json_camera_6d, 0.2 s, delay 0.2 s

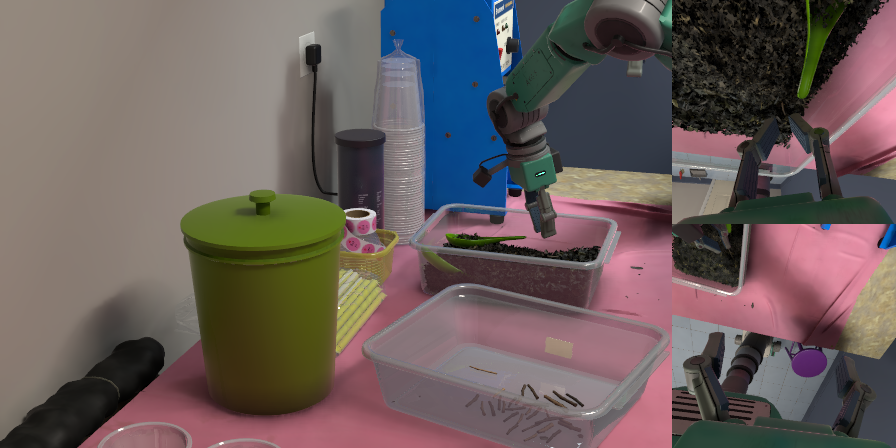R 512 -263 1739, 2 95 32, 32 -31 89, 116. L 345 6 1687, 27 89 37, -23 -31 92, 16. Base. Camera 645, -2 -95 -32
{"right": {"position": [0.512, -0.263, 1.739], "rotation": [-0.946, -0.083, 0.313, 0.323, -0.314, 0.893], "gripper": 0.116}, "left": {"position": [0.345, 0.006, 1.687], "rotation": [-0.934, 0.335, -0.121, -0.231, -0.309, 0.923], "gripper": 0.016}, "base": [0.000, 0.000, 0.000]}

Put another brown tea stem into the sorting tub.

{"right": {"position": [0.512, -0.263, 1.739], "rotation": [-0.946, -0.084, 0.313, 0.323, -0.316, 0.892], "gripper": 0.116}, "left": {"position": [0.349, 0.021, 1.693], "rotation": [-0.937, 0.332, -0.109, -0.218, -0.309, 0.926], "gripper": 0.016}, "base": [0.000, 0.000, 0.000]}
